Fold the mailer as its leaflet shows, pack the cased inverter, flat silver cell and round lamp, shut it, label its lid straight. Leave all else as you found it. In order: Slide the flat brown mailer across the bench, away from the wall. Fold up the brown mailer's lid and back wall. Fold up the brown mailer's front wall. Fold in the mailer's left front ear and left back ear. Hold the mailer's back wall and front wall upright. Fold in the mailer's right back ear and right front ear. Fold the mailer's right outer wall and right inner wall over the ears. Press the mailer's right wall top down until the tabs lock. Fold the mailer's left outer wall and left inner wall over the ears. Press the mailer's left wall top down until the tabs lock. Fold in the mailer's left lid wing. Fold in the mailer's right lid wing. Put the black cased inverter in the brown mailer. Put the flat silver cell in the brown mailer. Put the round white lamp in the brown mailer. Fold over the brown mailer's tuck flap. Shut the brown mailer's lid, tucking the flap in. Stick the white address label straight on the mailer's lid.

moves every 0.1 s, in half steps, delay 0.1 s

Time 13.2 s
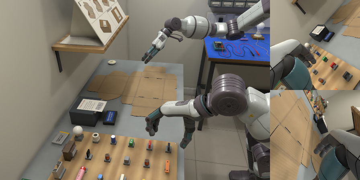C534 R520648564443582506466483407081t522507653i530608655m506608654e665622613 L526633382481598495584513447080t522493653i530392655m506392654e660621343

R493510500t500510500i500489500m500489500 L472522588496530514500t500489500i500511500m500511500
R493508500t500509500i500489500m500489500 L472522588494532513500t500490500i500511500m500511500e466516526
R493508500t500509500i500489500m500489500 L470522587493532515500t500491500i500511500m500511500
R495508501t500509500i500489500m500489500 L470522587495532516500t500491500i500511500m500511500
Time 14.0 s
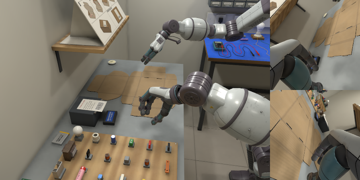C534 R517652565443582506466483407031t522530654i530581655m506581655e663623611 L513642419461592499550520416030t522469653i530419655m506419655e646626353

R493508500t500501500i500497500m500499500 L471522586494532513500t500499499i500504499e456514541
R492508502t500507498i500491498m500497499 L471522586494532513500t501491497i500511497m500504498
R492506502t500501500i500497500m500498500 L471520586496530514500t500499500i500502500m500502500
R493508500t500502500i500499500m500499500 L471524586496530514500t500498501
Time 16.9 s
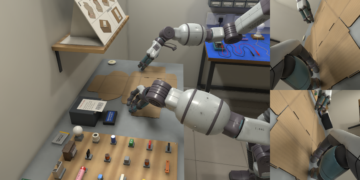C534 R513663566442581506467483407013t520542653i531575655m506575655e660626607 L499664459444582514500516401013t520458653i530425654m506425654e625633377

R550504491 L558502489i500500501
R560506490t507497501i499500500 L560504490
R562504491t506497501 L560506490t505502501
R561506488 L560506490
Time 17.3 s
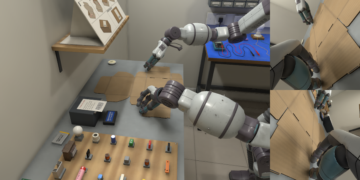C534 R522663564442581506467483407014t522541654i531575654m506575655e667626610 L509664457444581514500516401014t522459653i530425655m506425654e632634371

R561506488499500497500 L560506490
R561506488t505498500 L561506488
R560506490t505498500 L561506488e553502474
R561506488e555500510 L560506490t504502500
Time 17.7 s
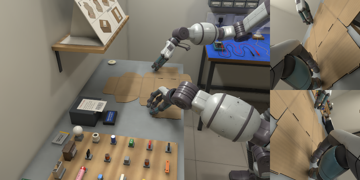C534 R534663562442582506467484407014t523540653i530575655m506575655e678626614 L521663455443581514500516401014t522459653i530425655m506425654e642634365

R561506488t504498500 L557506490
R561506488 L537508492t503502500
R556506489 L515506498
R537506492t503498501
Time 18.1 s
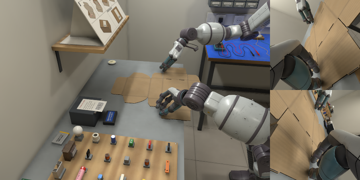C534 R547663560443582506467484407015t523540653i530575655m506575655e689625616 L530664454443581514500516401014t522459653i530425655m506425654e651634360

Lt503502501
Rt502499501 L500506500
hold
R500502500 L500504500
R495488501 L495490501t502502501
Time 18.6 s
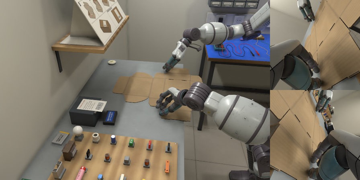C534 R550663559443582506467484407015t522540653i530575655m506575655e693624618 L531663454444582514500516401014t522459653i530425655m506425654e651634360

R489472503t500501500i500498500m500498500 L490474501t502503501i500498500m500498500
R486462503495502497500t498506500i500495500m500494500 L493464503t500506500i500495500m500495500
R486466503491506492500i500495500 L503470507501500503500t498507499i500492499m500491500
R484474504483508485500t498506500i500494500m500494500 L515480514500500504500t498509499i500490500m500489500
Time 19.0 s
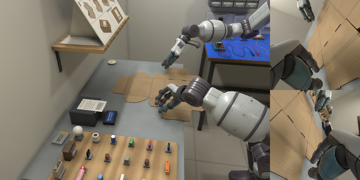C534 R548657560444583505465482408009t523543654i530572655m506572655e691623619 L529658454444582514500516401021t524464654i530422655m506422654e649633360

R474480505477512479500t499506500i500494500m500494500 L526484523500502507500t498507500i500491500m500491500
R463488510468516471500t499506500i500494500 L546490540501504514500m500495500
R455494512460520466500t500504499i500497499m500498499 L565496558502504520500e560528517
R450496514456522461500t501513496i499491497m500495498 L581500570502504524500t500501500e576536530
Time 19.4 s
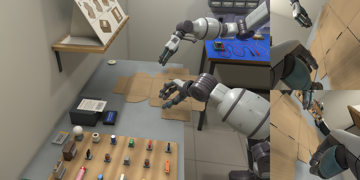C534 R541654561462592490451471418000t521549654i530566655m506565655e680624616 L538655462437576515496516401040t521472654i530412655m506412654e656636361

R450498514456522461500t502515495i499490496m500495498 L585500575501504526500e580536534
R448498516456522461500t503526490i499483493m501491496 L584504577501506526500e582534538
R450502514454524460500t502514495i500490496m501497498 L583506576501506526500
R448502516455524459500t501504498i500495498m501500500 L584504574501506526500
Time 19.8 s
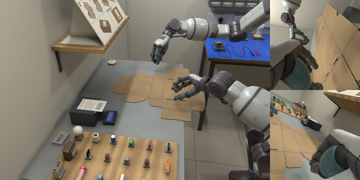C534 R533653563482593467432464435000t521553653i530565655m506562653e670625612 L552655476426565517491515402040t522472653i530412655m506412654e668641367

R451504515457524460500t500499500i500499500m500502501 L584504574501506526500
R451504515456524461500m499501501 L580506572502506524500e583520544
R451506515456524461500t500501499 L573512565503504523500
R453506516456522461500i500498499 L554518549501504517500
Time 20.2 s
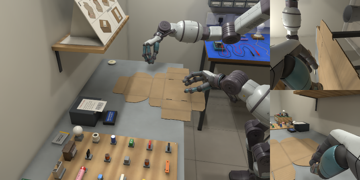C534 R523653564500580440414470460000t521551653i530566655m506563654e657626606 L569655491416550520485513402040t522472653i530411655m506412654e685646376

R454506514456522461500 L535522531500502512500
R454510510457522462500i500498499 L517528515501502505500
R458514507461522464500t501503499 L508532507501502503500
R466516503468518471500 L502528501
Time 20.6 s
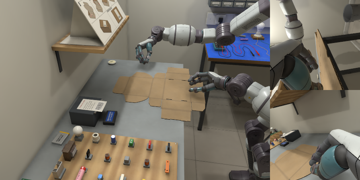C534 R514653566509555417403486481000t520551652i531565655m505563654e646625600 L575660497413544521482513402040t522472653i530411655m506412654e695647381

R474520496477514477500 L502524501
R481528489484510483500 L500522500
R486534484490508489500 L497520501
R491528488 L496522500
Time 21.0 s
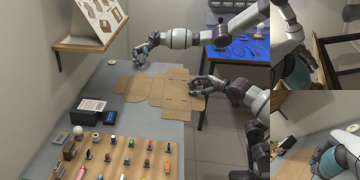C534 R509657565508539408400499491000t521551652i531565655m505563654e640625594 L575664498412543522482512402040t521472653i530411655m506412654e694647379

R496510495498502499500 L497522501
L497516501
hold
Lt502501500
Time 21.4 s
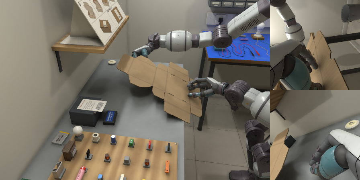C534 R508659563508537408400500492000t521551652i531565655m505563654e639626592 L575668498412543522482512402040t520472653i530411655m506412654e693647379

hold
hold
Lt503501500
R499502497
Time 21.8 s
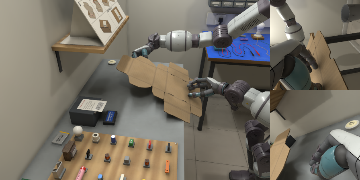C534 R508659563507537408400500492000t521551652i531565655m505563654e639626592 L575668498412543522482512402040t520472653i530411655m506412654e693647379

R496502476
R491504450 Lt504501500
R489504433
R489504433
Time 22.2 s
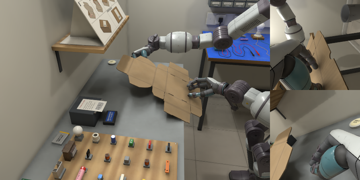C534 R507660557508537408400500492000t521551652i531565655m505563654e639627590 L575668498412543522482512402040t520472653i530411655m506412654e693647379

R491502457 L498490499t504501501
R496500484 L497478501e502504508
L495470501
L493470503
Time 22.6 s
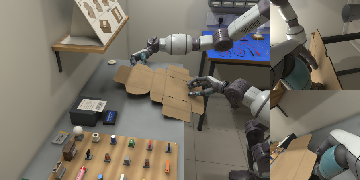C534 R506660549508538408400500492000t521551652i531565655m505563654e639630587 L574665498413543522482512402041t524473653i530411655m506412654e693647379

R500498500t502510497i499493497m501497498 L486468503t498500500
Rt502514496i499491497m501496498 L477472503t497499500
Ri499490496 L455476508
L438480514
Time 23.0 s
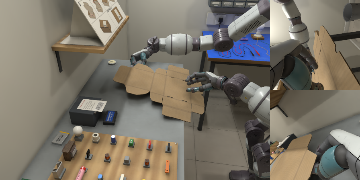C534 R506660549508537408400500492000t520553652i530565655m506562654e639630587 L571659498413543522482512402041t522473654i530411655m506412654e691648381

L438486514e439510519
Ri499491497 L452496510e454506514
L468504506e470504507
Rt502511497i499492497m500498499 L480514502e482502503
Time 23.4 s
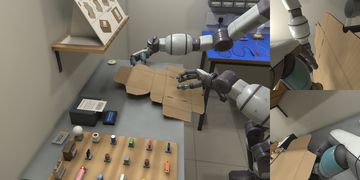C534 R506660549508537408400500492000t520553652i530565655m506563654e639630587 L559657501413543522482512402040t521472654i530411655m506412654e679650384

Rt502509497 L490524501e492500498
Rt502508497i499493497m500499499 L497534501e499498495
Rt502506498i499495498 L500542500e501498494
Rt502508497i499493497m500498499 L500540500e501496494
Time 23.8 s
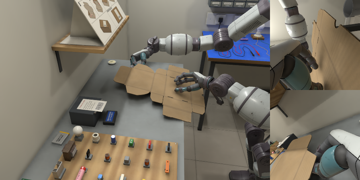C534 R506660549508537408400500492000t520553653i530565655m506563654e639630587 L557662501413543522482512402040t521472654i530411655m506412654e677650384

R508484498500490500500t503513495i499490496m500497498 L502528501e500498496
R516468493497476501500t503516494i499488495m500496498 L503518499t502500500e499498497
R519454488494462499500t504520492i499485494m500494497 Li501500500e501500498
R519446481492454498500t504522491i500483493m501494497 Lt504500500
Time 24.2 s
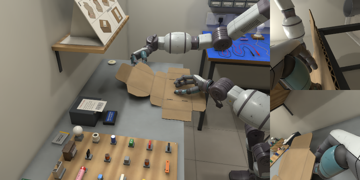C534 R509654548521535409403500478000t519554652i529565655m506563653e634626587 L557665501412542522482513403040t519472653i528412654m506412654e677650383

R526444476495456497500t505525490i500482492m501493497
R536448468495462497500t505525489m501493496 Lt505500500i502500500
R548458459497472498500t504522491i497484493m500493497 Lt506500500i503500500
R551466454498482499500t504518493i498486494m500495497e530518511
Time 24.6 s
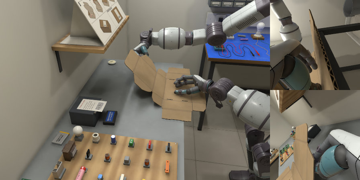C534 R516645543543532415411500455000t520555652i531564654m506562653e626620587 L557665501412542522482513403040t519472653i528411654m506412654e677650383

R555480452502488501500t505526488i498480491m501491496 Lt507501500
R556488450502490501500 Li503501501
R553498448502490501500 Lt507500500
R548508447503492502500t504513495i499489495m500497498 Lt507500500
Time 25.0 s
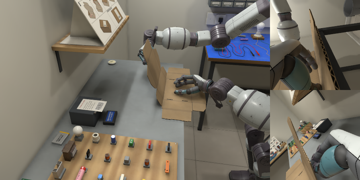C534 R529641532550534421415500447000t519555652i530564655m506562654e636626589 L557665501412542522482513403040t520473653i529412655m506412654e677650383

R542514450503494502500 Lt507500500
R539518456503496502500 Lt507500500
R536522461502502501500t504518493i499485494m501494497 Lt508500501
R533524464503508502500t505520492i499483493
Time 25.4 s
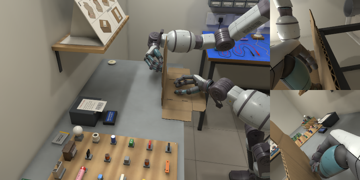C534 R537644524552537423417500444000t519555652i530565655m505563654e641630588 L557665501412542522482514403040t520473653i530412655m506412654e677650383

R530526469503512502500i499484493 Li503500500
R526524476503514502500t504513495i499488495m500496498
R525526482503514502500t502507497i500492497m500498499 Lt508500500
R525522485505514503500t502502499i500496499m500499500
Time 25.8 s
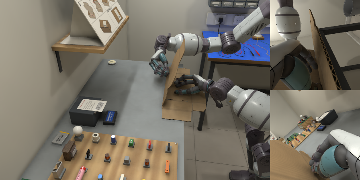C534 R543649518545540420413500451000t520555652i530565655m506563654e651636588 L557665501412542522482513403040t521472653i530412655m506412654e677650383

R527516491509514505500t501497500i500499500m500501501
R526512495510512506500 Lt508500501
R524510498510510503500i500499499e545502523
R523510497508508502500t501502499i500496498m500499499
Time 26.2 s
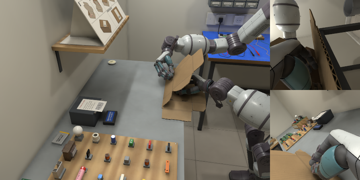C534 R548652516536546419409500459000t520552652i531565655m505564655e662639590 L557665501412542522482513403040t521472653i530411655m506412654e677650383

R514506499506506501500 Li502501499
Rt502504499i499496499m500496498 Lt509501500
Li501501499
Li501502500
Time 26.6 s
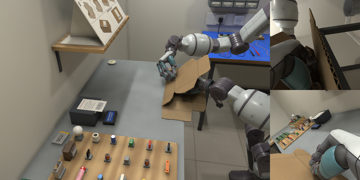C534 R550653516532550419407500463000t519552652i531564655m505567655e667638593 L557665501412542522482513402040t521472653i530411654m506412654e677650383

R500506500 L500516500
Rt503505499i499495498m501495498
hold
Rt502502500i500498499m501496499 Li501502500
Rt503505499i500496498m501495498
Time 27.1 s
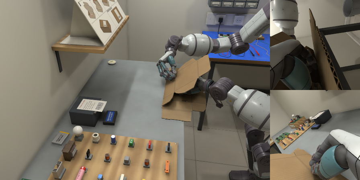C534 R550653516532549419407500463000t519553652i530565655m506566655e667639593 L557665501412542522482513403040t521472653i530411654m506412654e677650383

hold
Rm500495498
Ri499495499 Lt510501500
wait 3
R498504499498498499500 Lt510500501
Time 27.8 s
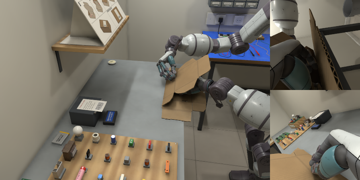C534 R550653516532549419407500463000t519553652i530565655m505566655e667639593 L557665501412542522481513403041t521473653i530412654m506412654e677650383

R487502502495496497500 Li501502501
R473498502491490495500
R461496507488486493500
R454496507488484493500t502504499i500496498m500499499 Lt511500500
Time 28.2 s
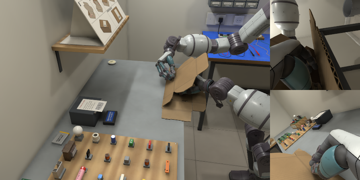C534 R548652516536546419409500460000t519553652i530565655m506564655e663638592 L558665501412542522481513403040t521473653i530412655m506412654e677650383

R452500506490482494500
R455502505493482496500t503506499i500495498m500498499 Li501501499
R457504505495484497500t503508498i499493498
R461508507495486497500t503507498i499494498m501497499
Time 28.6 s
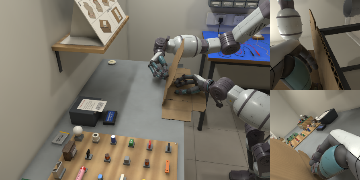C534 R540651517547538421414500449000t519553652i530565655m505564654e648635586 L557665501412542522481513403040t521473653i530412655m506412654e677650383

R463514508496492495500t502504499i499495498m501498499
R464518509496496495500t502502499i500496498
R478514505t502499500i500499499m500499499
Rt502500500 Li500502500
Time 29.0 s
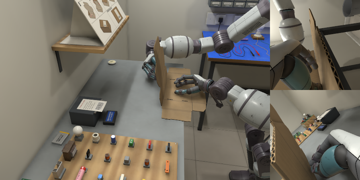C534 R532653519554534423418500443000t519553653i530565655m506564655e636631581 L557665501412542522482512402040t521472653i530412655m506412654e677650383

Rt502501499i500498499
hold
hold
hold
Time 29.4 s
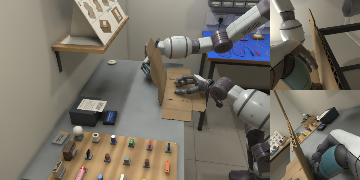C534 R531654519554534423418500443000t520552652i531565654m506564654e635630581 L557665501412542522482512402040t521472653i530412655m506412654e677650383

R496504500 Lt512500500
R496506500
hold
R497502501 Li501502500
Ri500498500
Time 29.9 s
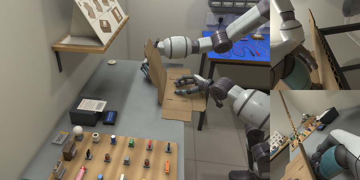C534 R531654519554534423418500443000t520552652i531565654m506564654e634630581 L557665501412542522481512402040t521472653i530412655m506412654e677650383

hold
R489502514501500503500t501499500i500501500m500501500 L498506499
R470502542505502508500t501488502i501513502m500509501 L498484499i501502499
R447502568511504513500t501477501i500524501m500522501 L519468495501500498500t503498501i500504500m500503500
R432504578516506519500t501471501i499526500m500528501 L559466487502502504500t497496500i500505500m500505500e555488479
